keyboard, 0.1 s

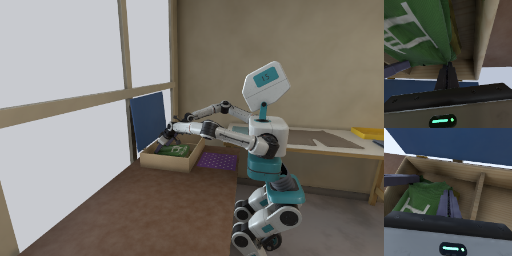R -179 538 1469, -62 76 -20, 4 28 96, 3. L -238 540 1343, -49 78 39, -39 21 -90, 3. Base. Camera 631, 0 27 96, 100 0 0

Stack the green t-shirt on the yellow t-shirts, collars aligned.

R> w1 x3 L> x2
